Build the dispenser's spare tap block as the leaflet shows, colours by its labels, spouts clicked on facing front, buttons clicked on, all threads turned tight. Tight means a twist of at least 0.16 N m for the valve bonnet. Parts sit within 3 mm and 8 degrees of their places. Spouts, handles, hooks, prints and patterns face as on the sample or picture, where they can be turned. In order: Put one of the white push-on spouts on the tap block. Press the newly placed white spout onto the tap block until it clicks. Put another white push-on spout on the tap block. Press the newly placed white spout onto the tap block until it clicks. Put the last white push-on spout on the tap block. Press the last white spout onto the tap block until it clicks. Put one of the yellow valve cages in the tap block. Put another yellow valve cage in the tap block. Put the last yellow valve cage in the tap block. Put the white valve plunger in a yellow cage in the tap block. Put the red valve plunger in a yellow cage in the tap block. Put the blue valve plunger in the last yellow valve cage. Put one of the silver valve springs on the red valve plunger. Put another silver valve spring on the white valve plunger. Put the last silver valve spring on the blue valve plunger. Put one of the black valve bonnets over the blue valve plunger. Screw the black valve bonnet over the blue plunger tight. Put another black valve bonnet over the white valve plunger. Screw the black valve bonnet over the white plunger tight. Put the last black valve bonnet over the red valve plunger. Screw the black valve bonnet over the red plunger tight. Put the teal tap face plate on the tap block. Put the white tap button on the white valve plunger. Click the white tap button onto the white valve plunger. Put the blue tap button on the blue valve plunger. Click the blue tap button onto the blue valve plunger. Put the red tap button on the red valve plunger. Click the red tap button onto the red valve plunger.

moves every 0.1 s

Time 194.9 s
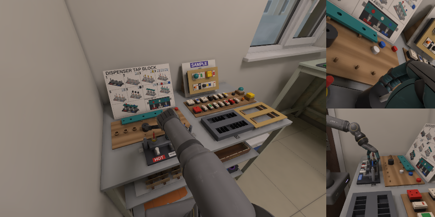C538 R501615348500600499531501595035t512515604i518563605m503564605e517551249

R501499501501553499500
R501499500500531500500
Rt502510498i500492498m500495499
R501499500t502507499i500493499m500496500
R500499500500501500500t501509499i499492499
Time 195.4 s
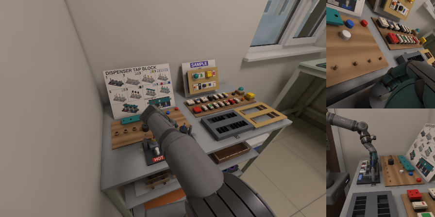C538 R501615348500600500571500571036t513515604i518563605m503564605e515550257

Rt501510499i499491499m500495499
R500499500t501509499i499492499
Rt502510498i500491498
Rt501506499i500495499m500497499
R501499500500502500500t500501500i500499500m500499500
R500499500500496500500t500499500i500501500m500501500
R500500500499477500500t500499500i500501500m500502500
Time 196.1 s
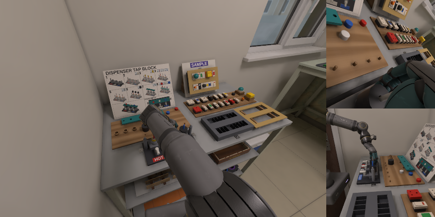C538 R501615348500600501572500570038t513514605i518564606m503565606e515550257

R500500500499456500500t500498500i500502500m500502500
R500499499500442500500t500497500i500502500m500503500
R501498500501438500500i499503500
R501499500501437500500
R502500501500437500500i500501500
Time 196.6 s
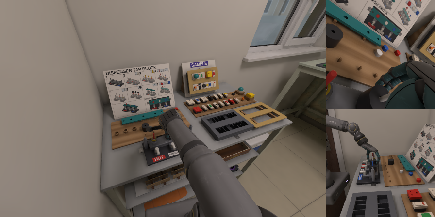C538 R501615347500600500505500600044t513511605i518568606m503568606e522551247

R502500501500437500500
R502500501500436499500
R502500501501436500500m501499500
R502500501501436500500
R502500501501436500500
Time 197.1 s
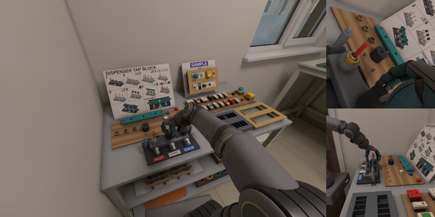C538 R501615347500600499424500565044t513511605i518568606m504568606e533549258

R502500501501436500500
R501500501500436500500
R501500501500444501500
R500500501500463501500
R501500500500482501500
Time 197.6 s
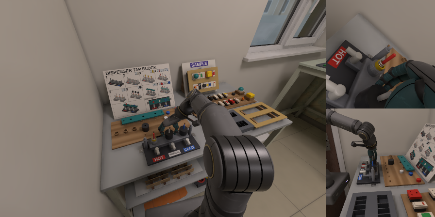C538 R501615347500600500401500488044t513511605i518568606m504567606e525550277

hold
hold
hold
R500500500500502499500t500502500i500498500m500498500
R500500500500504499500t500505500i500495500m500494500
R500500500500507500500
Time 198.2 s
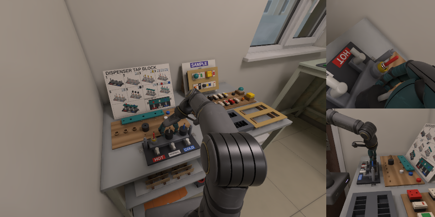C538 R501615347500600500401500485041t513512605i518566606m504565606e524550278

R500500501500513500500t500501500i500494500m500494500
R500500501500530500500t500499500i500494500m500499500
R500500501500549500500t501502500i499498499m500498499
R501500500500563500500t501509499i499496499m500497499
R501499500500569501500t501514498i499493498m500495498
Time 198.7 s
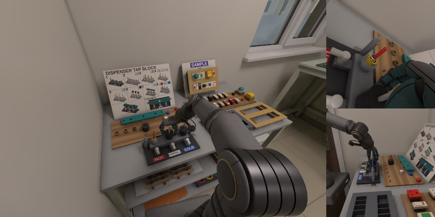C538 R501615347501600500405501532037t512513605i518563605m504563606e530549266

R500499500500569501500t501515497i500491498m500494498
R500499501501568501500t502513498
R500499501501566500500i499490498m500493498
R500499501501565500500e465505474
R500499501501565500500
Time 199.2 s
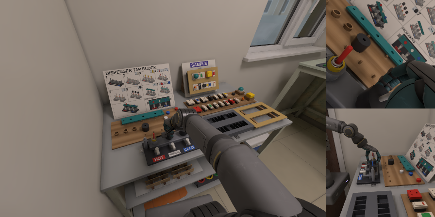C538 R501615347500600500473500596035t512515604i518563605m504564605e529550249

R500499501500568500500
R501499501500569499500
R501500501500570499500
R501499501501555499500
R501499500501533500500
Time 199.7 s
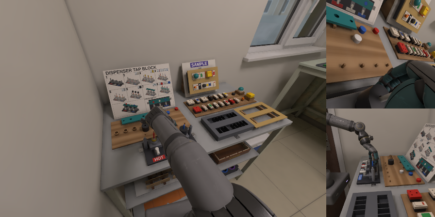C538 R501615348500600500563500578035t512515604i518563605m503564605e516550255

R500498500
hold
hold
R500499500499502500500t501511498i500491498
R500499500499501500500t500505499i500496499m500497499
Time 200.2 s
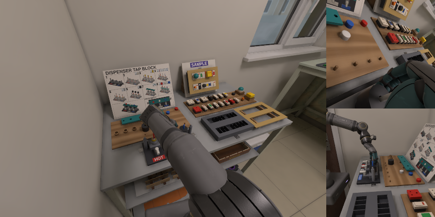C538 R501615348500600501571500570035t512515604i518563605m503564605e516550258

R500499500499484499500t500499500i500501500m500501500
R500499499500462499500
R500499499500445500500t500498500i500502500m500502500
R500499499500438500500t500498500i500502500m500502500
R500499500500437500500t500497500i500502500m500503500
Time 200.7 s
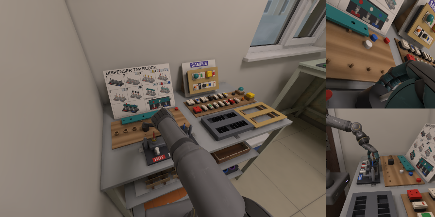C538 R501615348500600500529501596041t512513604i518566605m503567605e518551249

R501499500501436500500
R502499501501436500500m500501500
R503500501500436500500
R502501501500436499500
R502500501500436500500
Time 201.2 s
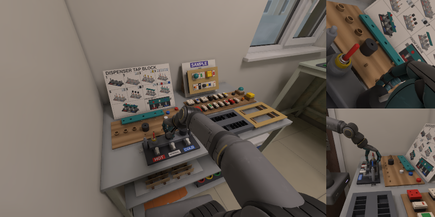C538 R501615347500600499442501581044t512511604i518567605m503568605e533550253

R501500501501436500500
R502499501501436501500
R501500501501436500500
R501500501500440500500
R501500501500457500500
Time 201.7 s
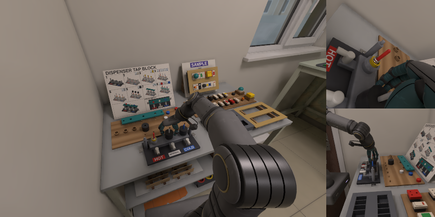C538 R501615347501600500400501504044t512511604i518567605m503568605e527549273

R501500501500477501500
hold
hold
hold
R500500500500502500500t500503500i500497500m500497500
R501500500500504500500t500505500i500495500m500495500
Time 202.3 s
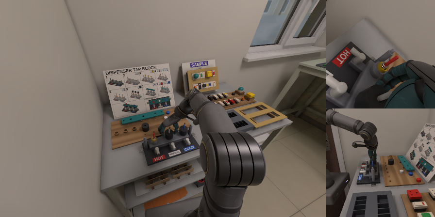C538 R501615347500600501401500484043t512511604i518567605m503568605e524550279

R500500500500507500500t500505500i500495500m500495500
R500500500499513500500t500499500i500495500m500495500
R500500500499530500500t500499500i499500500m500494500
R500500500500549500500t501503500i500499500m500499500
R501499500500563500500t502510499i500496499m500499499
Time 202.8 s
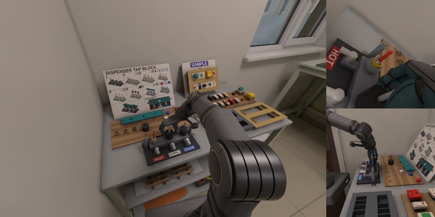C538 R501615347500600500401500513038t512512605i518563606m503562606e528549271

R500499500500568500500t502515498i500492499m500497499
R500499501500569500500t501514498i499491498m500495498
R500499501501568500500t501514498i499489498m500492498
R500499502501566500500
R500499502501565500500
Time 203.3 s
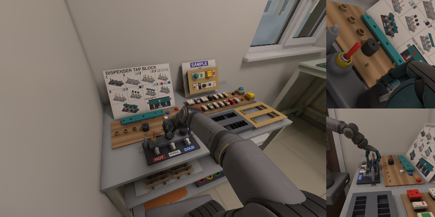C538 R501615347500600499456501590035t512515605i518563605m503564606e532550251

R500499501501566500500
R501499501501568500500e458502498
R501499501500570500500
R501499501500570500500
R501499501501555499500
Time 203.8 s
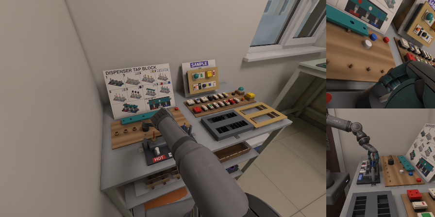C538 R501615348499600500548501588035t512516605i518563605m503564606e518550252

R501498500501533499500
hold
hold
hold
R501499500499502500500t502512498i500490498m501493498
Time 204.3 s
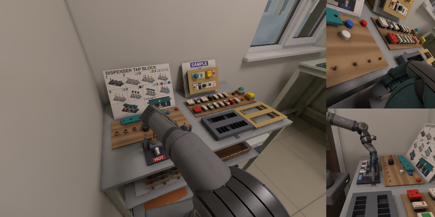C538 R501615348500600501571499570035t512515605i518563605m503564606e518549258

R501499500499500500500t501505499i500496499m500497499
R500499500499483500500t499500500i499500500m499500500
R500499499499462500500t500499500i499501500m500501500
R500499499500445500500t500499500i500502500m500502500
R500499499500438500500t500498500i500502500m500502500
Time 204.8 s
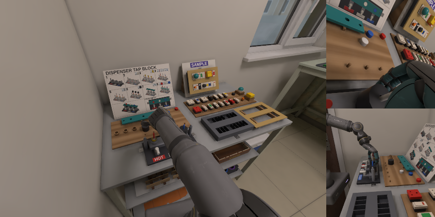C538 R501615348500600499537501593040t512514605i518566606m503566606e518550252

R501499500501437500500t500496500i500503500m500504500
R501499500501437500500
R502500501501437500500t500498500
R502500501500436500500m500500499
R502501501500436499500i500499500
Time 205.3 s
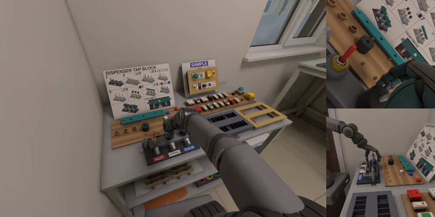C538 R501615347500600499450500586046t512510605i517568606m503569605e532550251

R502500501500436500500t500501500m501499500
R502500501501436500500
R501499501501436501500
R501499501501436500500
R501499501500440500500
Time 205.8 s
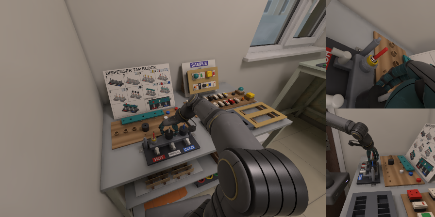C538 R501615347500600500401500513044t512511605i517567606m504568606e529549269

R501500501500457500500
R501500501500476501500
R501500500
hold
hold
hold
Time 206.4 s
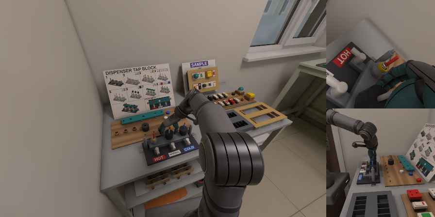C538 R501615347500600501401500483044t512511605i517567606m504568606e523550279

R500500500500503500500t501505500i500495500m500494500
R500500500500505500500
R500500500500508500500t500505500i500495500m500494500
R500500500500513500500t500499500i500499500
R500500500500530500500t501509499i500493499m500497499
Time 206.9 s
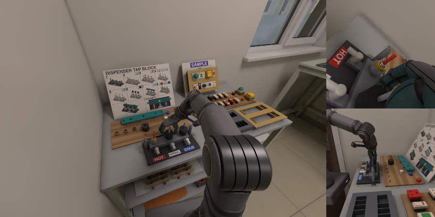C538 R501615347500600501400500494038t512512605i518563606m504563606e525550277

R500500501500549500500t503520496i500487497m500494498
R500500500500564500500t504528493i500483496m500492497
R500500500500570500500t504526493m500492497
R500499500500570501500t504527492i499482495m500490497
R500499501501567501500
